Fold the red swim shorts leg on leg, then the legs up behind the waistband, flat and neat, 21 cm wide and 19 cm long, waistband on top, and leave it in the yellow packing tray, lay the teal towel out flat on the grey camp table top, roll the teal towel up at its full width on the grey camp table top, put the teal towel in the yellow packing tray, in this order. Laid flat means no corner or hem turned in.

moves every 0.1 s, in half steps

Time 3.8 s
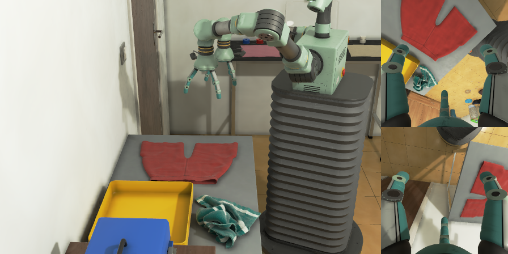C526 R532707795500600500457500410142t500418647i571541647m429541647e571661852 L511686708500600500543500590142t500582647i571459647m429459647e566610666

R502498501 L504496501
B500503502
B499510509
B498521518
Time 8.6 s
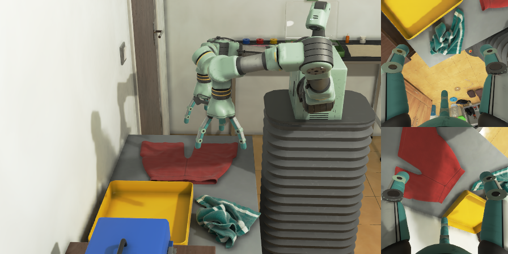C526 R509707691500600500493500400142t500418647i571541647m429541647e525661759 L521686603500600500507500600142t500582647i571459647m429459647e587610584

R502536501e499538498 L504536501e494538500
R505552503e499554498 L505552503e494554500
R505558503e499560498 L505558503e492558500
R503554503e499558498 L503554503e492556500
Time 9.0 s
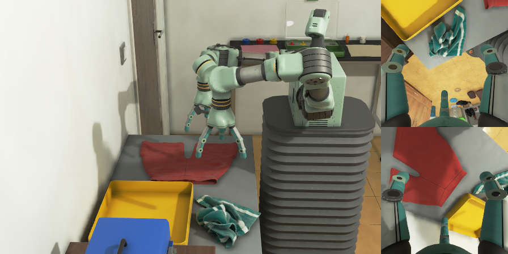C526 R509717691500600500493500400142t500418647i571541647m429541647e525669759 L521696603500600500507500600142t500582647i571459647m429459647e587618583

R502548501e499552496 L502548501e494552502
R502544501e499550496 L502544501e494552502
R502542501e501546496 L502540501e495550504
R502532501e501538496 L502530501e495544505
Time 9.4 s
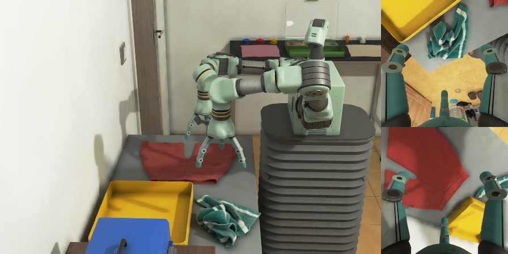C526 R509726691500600500493500400142t500418647i571541647m429541647e525678759 L521705603500600500507500600142t500582647i571459647m429459647e587627583

hold
hold
L503496503
hold
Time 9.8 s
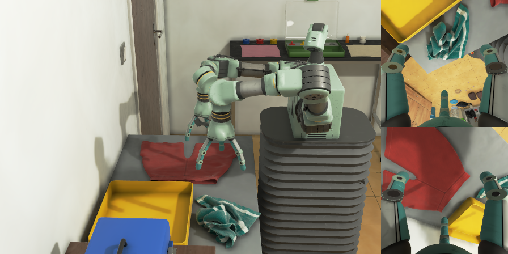C526 R509727691500600500493500400142t500418647i571541647m429541647e525680759 L521705603500600500507500600142t500582647i571459647m429459647e587630584

hold
hold
R506500507500496500500t500506500i495497500m505497500
R509502512500490500500t500512500i490494500m510494500
R516506521501484502500t500511500i490494500m510494500
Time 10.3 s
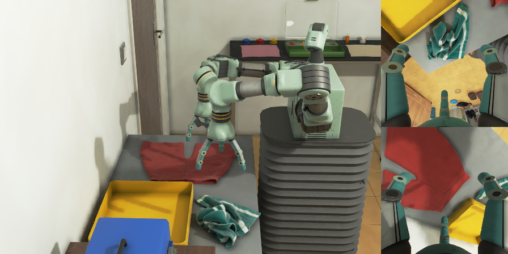C526 R510727692500600500495500400136t500424647i566538647m434538647e525680760 L521706603500600500507500600142t500582647i571459647m429459647e587630584

R519510526501478502500t500509499i491495499m509495499
R523512533501472502500t500506500i491495500m509495500
R526514534502468499500t500505500i490495500m510495500
R526514536502468501500t500506500i490494500m510494500
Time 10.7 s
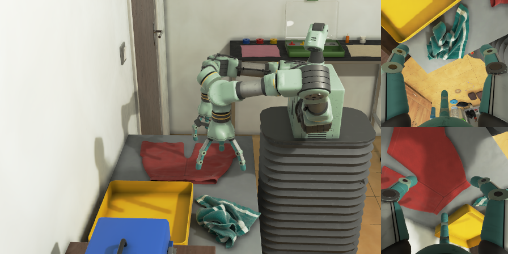C526 R513729697499600501511501401111t500434647i554531647m446531647e525681765 L521706603500600500507500600142t500582647i571459647m429459647e587630584

R526514536502466501500t500507500i490494500m510494500
R527514538502466501500t500508500i490494500m510494500
R527514538502466499500t500508500i490494500m510494500
R527514538500468500500t500508500i490494500m510494500
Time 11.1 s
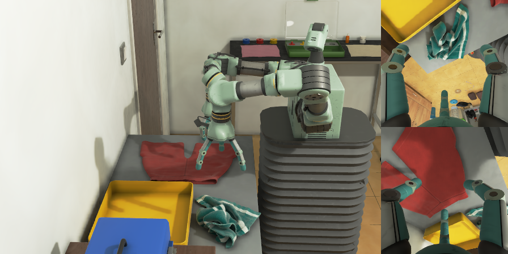C526 R517732703498600502531502405087t500443647i542524647m458524647e526682771 L521706603500600500507500600142t500582647i571459647m429459647e587630584

R526514536501468502500t500508500i490494500m510494500
R526514536501468502500t500509500i491495500m509495500
R526512536502466501500t500510500i495497500m505497500
R526512536502466501500t500512500i496498500m504498500
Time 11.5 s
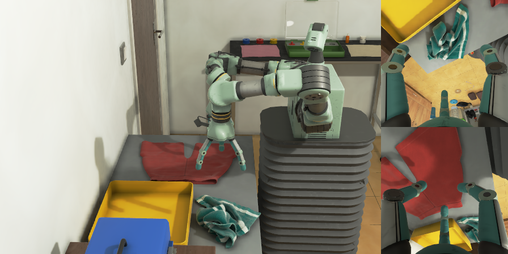C526 R522735709497600502549503413064t500454647i532519647m468519647e527683778 L521706603500600500507500600142t500582647i571459647m429459647e587630584

R526514536502466501500t500512500
R526514536502468501500t500507499i489494497m511494497
R527514538502468499500t500503500i499499500m501499500
R527514538502468499500t500501500
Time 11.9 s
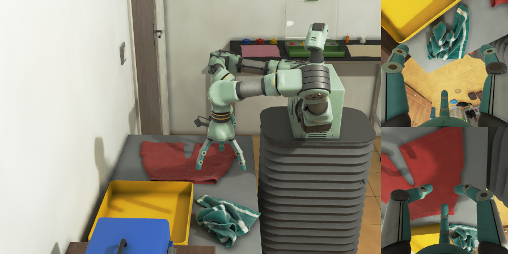C526 R526738715496600502566505425047t500464646i526515646m474515646e529683784 L521706603500600500507500600142t500582647i571459647m429459647e587630584

R527514538501466502500
R526514536501466502500
R526514536501466502500i501501500m499501500
R526514536502468501500
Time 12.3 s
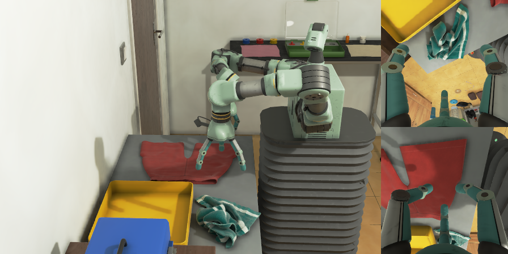C526 R530741722494600502580506440052t500465647i529517647m471517647e531684791 L521706603500600500507500600142t500582647i571459647m429459647e587630584

R526514536502468501500
R526514536502468501500
R526514536501466502500
R527514538501466502500
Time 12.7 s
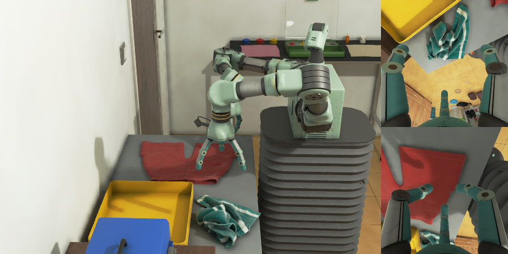C526 R535744728493600502590507457053t500465647i530517647m470517647e533684796 L521706603500600500507500600142t500582647i571459647m429459647e587630584

R527512538502466499500
R526514536502466499500
R526514536502468501500
R526514534501470502500
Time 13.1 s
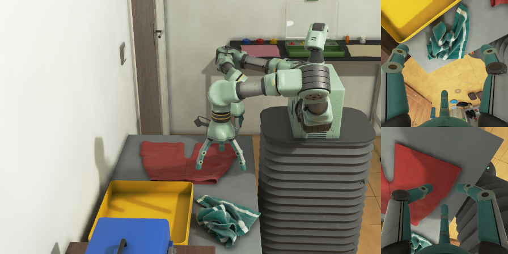C526 R539746734492600501597508477053t500465647i530517647m470517647e537684803 L521706603500600500507500600142t500582647i571459647m429459647e587630584

R525512532501472502500
R519508526500478500500
R513504519500484500500
R507502511
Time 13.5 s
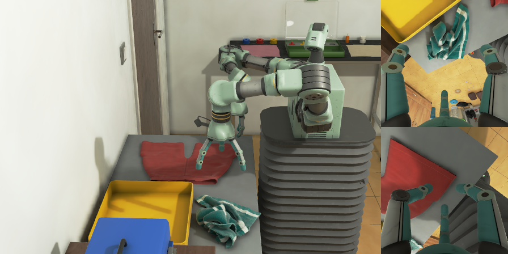C526 R542748739492600500599508491053t500465647i530517647m470517647e540685808 L521706603500600500507500600142t500582647i571459647m429459647e587630584

R505500505502496499500
hold
R502498501
hold
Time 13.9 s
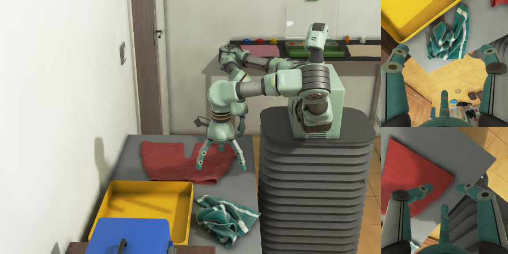C526 R542749739492600501599508493053t500465647i530517647m470517647e540684808 L521706603500600500507500600142t500582647i571459647m429459647e587630584

hold
hold
hold
R503496503
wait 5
L505498496501496502500
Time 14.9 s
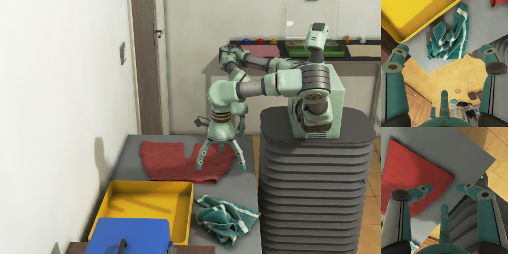C526 R543748739492600501599508493053t500465647i530517647m470517647e540684808 L521706603500600500507500600142t500582647i571459647m429459647e587630584

L508498492502490501500
L513498486505484503500
L518498481507480502500
L521502478509474502500
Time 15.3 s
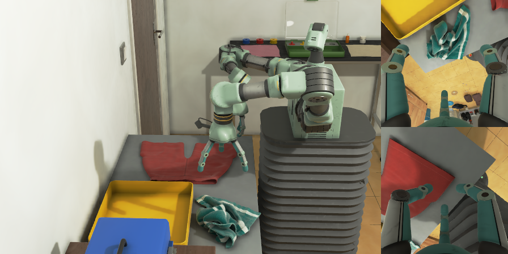C526 R543748739492600501599508493053t500465647i530517647m470517647e540684808 L522706601499600503499497600142t500582647i571459647m429459647e590632581

L522506475509470504500e528530467
L524510473511464503500e533538462
L528514472515462502500e538546458
L528518474517458502500e538552458
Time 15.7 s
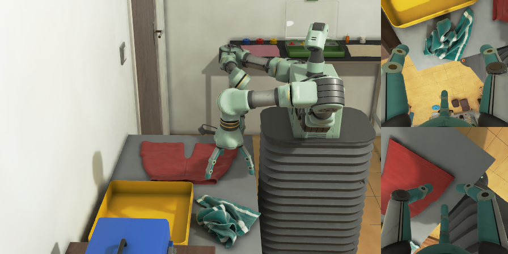C526 R543748739492600501599508493053t500465647i530517647m470517647e540684808 L526708596496599509479490597142t500582647i571459647m429459647e597638575

L529524478521456501500e538560458
L527528484522454498500e536568457
L525536491526452495500e530574459
L519540501528452495500e524584458
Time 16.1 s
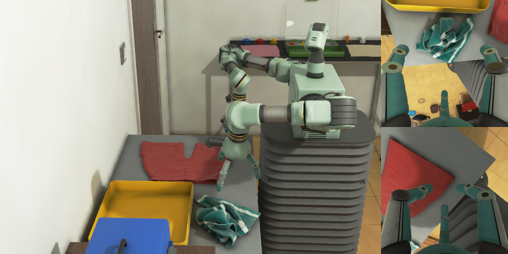C526 R543748739492600501599508493053t500465647i530517647m470517647e540684808 L530713593492597522453477585142t500582647i571459647m429459647e604650567

L514546513529454492500e516592460
L509548525530456490500e507600463
L502548537531458485500e494600469
L495546549531460483500e482602474
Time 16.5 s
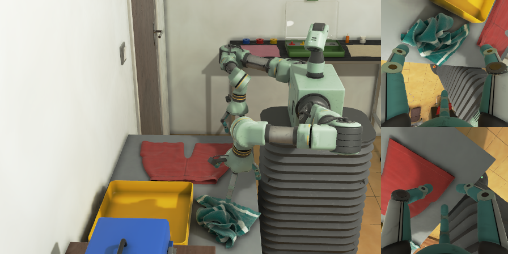C526 R543748739492600501599508493053t500465647i530517647m470517647e540684808 L531721595490593535433468567142t500582647i571459647m429459647e607666561

L488544561530464481500e468604480
L481540574530468480500e453604486
L476534585527474476500e436600493
L472526597524478475500e424592502
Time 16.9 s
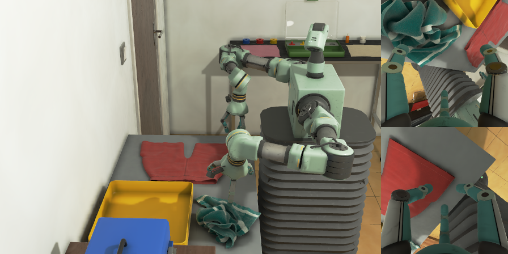C526 R543748739492600501599508493053t500465647i530517647m470517647e540684808 L528729608492585551415467542142t500582647i571459647m429459647e600683558

Re501500502 L471516605520482474500e411582510
L470506610514484474500e401570518
L471498616508488475500e393550527
L476496616500492477500e389532534
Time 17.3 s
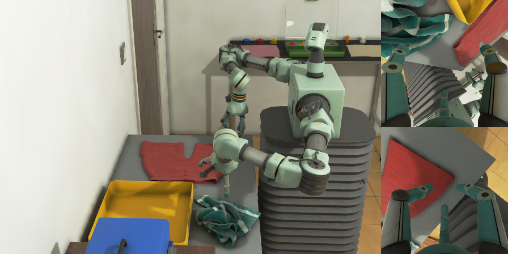C526 R543748739492600501599508493053t500465647i530517647m470517647e540684808 L523731627500581559407478530142t500582647i571459647m429459647e584696560

L480492617494496479500e385514542
L485488614488498480500e385500548
L490482606483496484500e387488556
L494478599478496487500e392472560
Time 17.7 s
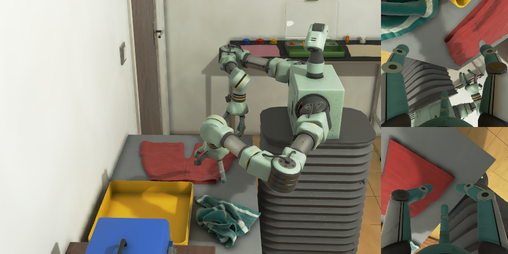C526 R542748739492600501599508493053t500465647i530517647m470517647e540684808 L520730647509584554405492529142t500582647i571459647m429459647e564697568

L496476590475494492500e402458560
L499476581472494495500e412446563
L501478572471492500500e420440565
L502476562469490502500e432428564
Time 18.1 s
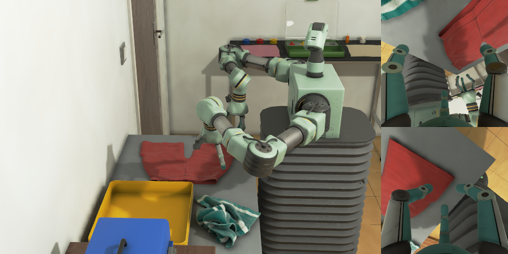C526 R543748739492600501599508493053t500465647i530517647m470517647e540684808 L519727661511591540403500526142t500582647i571459647m429459647e549688579

L502478551469488506500e443426563
L503476543469488508500e451428563
L501476535470488510500e460430559
L501478527472488510500e469432554
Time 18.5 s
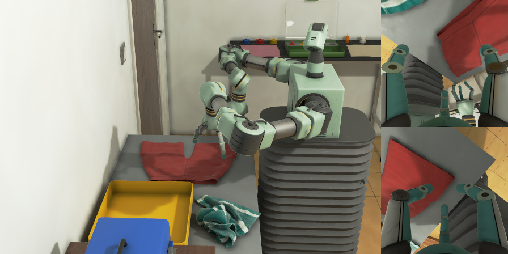C526 R543748739492600501599508493053t500465647i530517647m470517647e540684808 L519723669505597523402500519142t500582647i571459647m429459647e540675590

L499480521476488511500e477436552
L500482515478488510500e483440546
L501482510480488512500e488448541
L500484508482490511500e493452535
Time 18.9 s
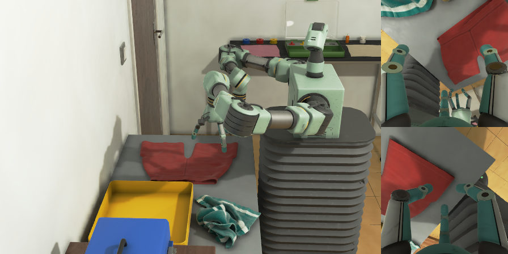C526 R543748740492600501599508493053t500465647i530517647m470517647e540684808 L518721671497600509401496512142t500582647i571459647m429459647e537664598

L500486506486492510500e495464528
L499490504489494507500e496474524
L501492502493494506500e498482515
hold
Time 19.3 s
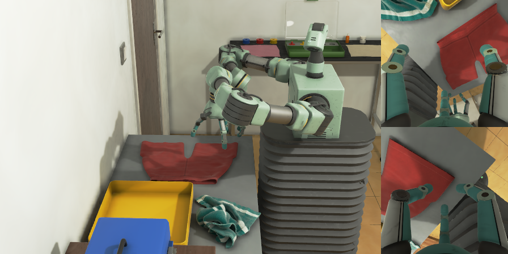C526 R543748740492600501599508493053t500465647i530517647m470517647e540684808 L517719672492600502401492508142t500582647i571459647m429459647e536659602

hold
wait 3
L502496501
L504494501
hold
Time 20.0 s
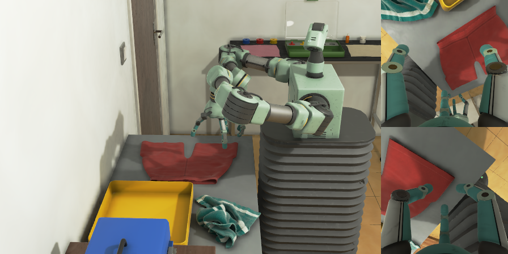C526 R543748740492600501599508493053t500465647i530517647m470517647e540684808 L517719672491600501401491507142t500582647i571459647m429459647e536658603

hold
hold
L502504499t500497500i497502500m503502500
L502512501t500488500i490506500m510506500
L502526501t500488500i490506500m510506500
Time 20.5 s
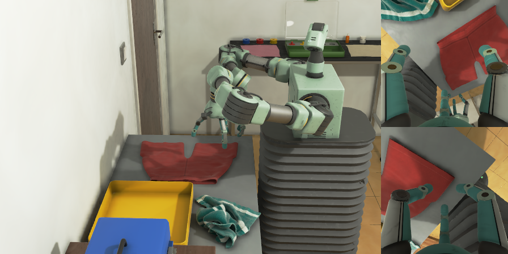C526 R543748740492600501599508493053t500465647i530517647m470517647e540684808 L518719672491600501401491507139t500578647i567461647m433461647e536658603

L502536501t500490500i490505500m510505500
L502544501t500493500i491505500m509505500
L502548501t500494500i490506500m510506500
L502550501t500495500i490506500m509506500
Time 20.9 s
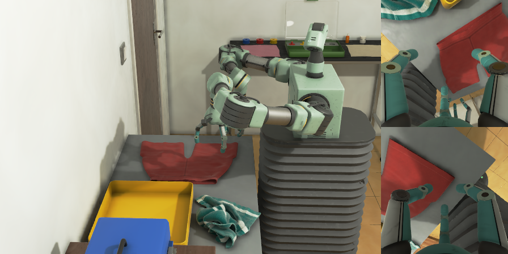C526 R543748740492600501599508493053t500465647i530517647m470517647e540684808 L518727672491600501401491507112t500565647i555468647m445468647e534663603

L502552501t500494500i491506500m509506500
L502552501t500493500i490506500m510506500
L503552503t500492500i490506500m510505500
L502552501t500492500i490506500m510505500
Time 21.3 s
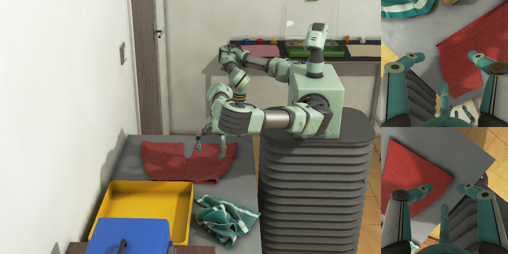C526 R543748740492600501599508493053t500465647i530517647m470517647e540684808 L518736672491600501401491507089t500558647i543475647m456475647e532669603

L503552503t500492500i490506500m510506500
L502550501t500492500i490506500m510506500
L502550501t500492500i495502500m505503500
L502548501t500489500i495502500m505503500
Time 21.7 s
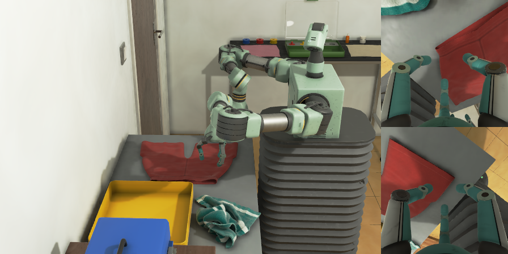C526 R543748740492600501599508493053t500465647i530517647m470517647e540684808 L518746673491600501401491507066t500548647i533481647m467481647e530675604

L502544501t500488500
L502534501500502500500t500497499i495503499m505503499
L502524501t500489497i484510494m517509494
Lt500496499i497502499m504502499
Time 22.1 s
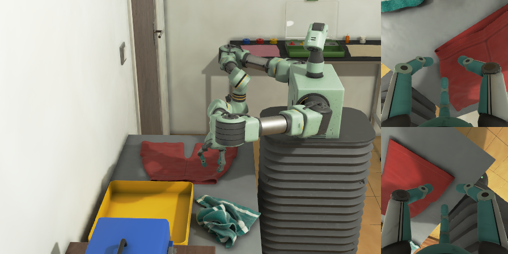C526 R543748740492600501599508493053t500465647i530517647m470517647e540684808 L518753673492600501401492508050t500538646i526485646m473485646e529679604

Lt500488498i490506497m510506497
Lt500501502i508495503m491495503
Lt500502501
hold
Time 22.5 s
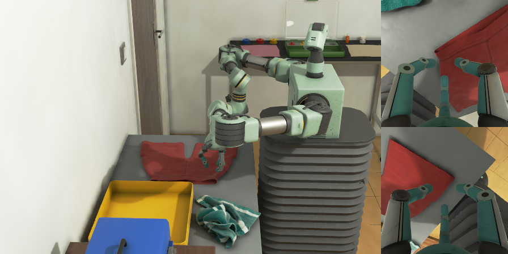C526 R543748740492600501599508493053t500465647i530517647m470517647e540684808 L518753673491600501401491508045t500533646i526485646m474485646e529680604

L502498499
R502504499 L502502499i502499500
R504512499 L504508499500502500500
R506524500499502502500 L504516499500506500500
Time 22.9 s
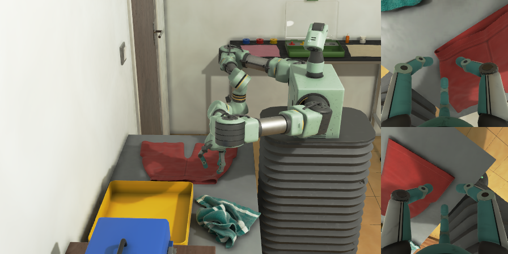C526 R543749740492600501599508493053t500465647i530517647m470517647e540685808 L518754673492600501401491508053t500534646i530483647m470483647e529680604

R506534500 L506522498498510501500
R508542500 L505528496498512501500
R508548500500502500500 L505530496498512501500
R508546498500504500500 L505530496500512500500
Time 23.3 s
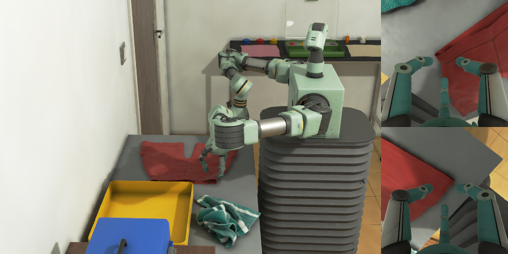C526 R544756739491600500599509492053t500465647i530517647m470517647e540690808 L518759672492600500401492514053t500534646i530483647m470483647e528683604

R508542500 L505528496500510500500
R506532498 L506522498500508500500
R506524500 L506516498498506501500
R504512499498502501500
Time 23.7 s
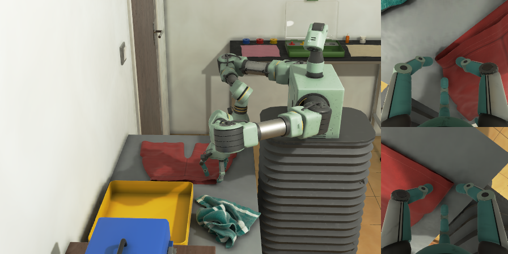C526 R544763739491600501599509490053t500465647i530517647m470517647e539696807 L519764672492600501402492520053t500534646i530483647m470483647e528686604

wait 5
R502498499
hold
hold
L502500499
R502500499
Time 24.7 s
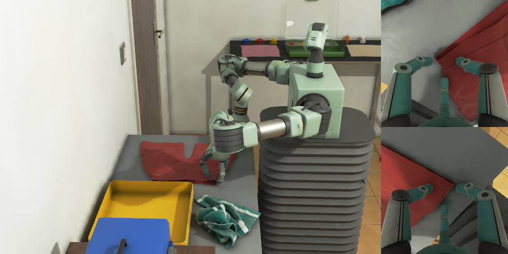C526 R544764739491600500599509489053t500465647i530517647m470517647e540696808 L519764672492600500402492520053t500534646i530483647m470483647e528686605

R502502499 L500502500
R502504499 L500502500
R502504499 L500504500
R502504499 L502504501
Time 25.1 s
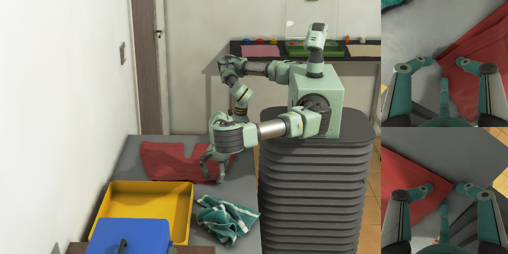C526 R544765739491600500599509489053t500465647i530517647m470517647e540697808 L519765672492600500402492520053t500534646i530483647m470483647e528686605

R502504499 L502504501
R500504500
R500504500 L502502499
R502504499 L502502499
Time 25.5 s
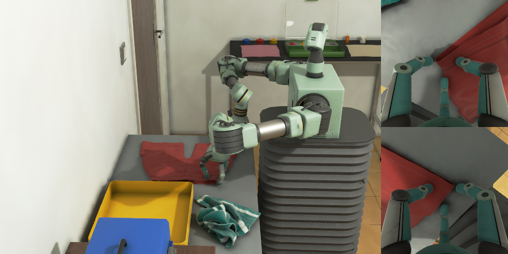C526 R544766739491600500599509489053t500465647i530517647m470517647e540698807 L519766672492600500402492520053t500534646i530483647m470483647e528687605

R502504499 L502504499
hold
R500502500 L500504500
R502504501
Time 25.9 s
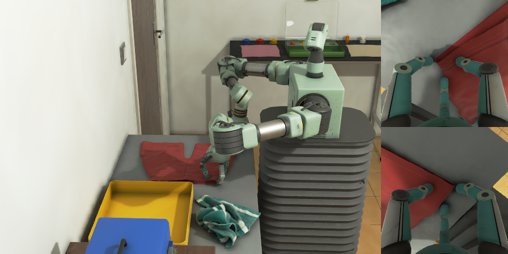C526 R544767739491600500599509489053t500465647i530517647m470517647e540698807 L519767672492600500402492520053t500534646i530483647m470483647e528688605

hold
hold
R500502500
L502502499
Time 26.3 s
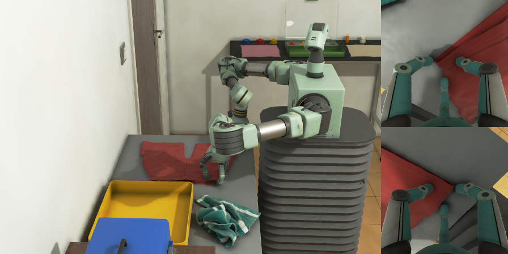C526 R544767739491600500599509489053t500465647i529517646m470517647e540699808 L519767672492600501402492520053t500534646i530483647m470483646e528688605

R500502500501500502500i501501501
hold
hold
hold
Rt500505500i496498500m504498500 Lt500496500i496503500m504502500
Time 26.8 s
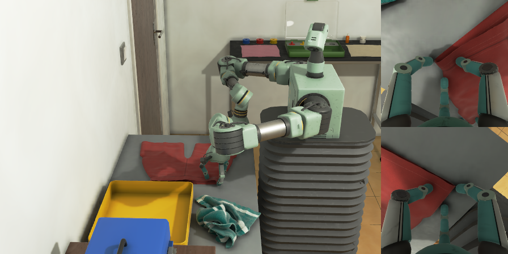C526 R544767739491600500599509490053t500465647i530517646m470517646e540698807 L519767672492600501402492520053t500534646i530483647m470483646e528688605

hold
Rt500505500 Lt500496500i496503500
Rt500505500i496498500m504498500 L502502499t500496500i495502500m503502500
Rt500505500i497498500m504498500 Lt500496500i495502500m503502500
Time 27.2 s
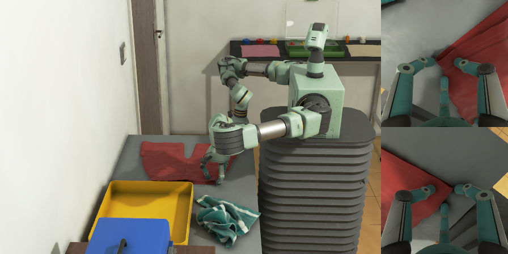C526 R544767739491600500599509490044t500471647i527516646m474515646e540699807 L519767672492600501402492520044t500530646i526486647m474485646e528688605

Rt500505500i497498500m504498500 L502502499t500496500i495502500
Rt500505500i497498500m504498500 Lt500496500i496503500m503502501
Rt500505500m504498500 L502502499t500496500i496503500m503501501
Rt500505500i497498501 Lt500496500i496503500m503501501
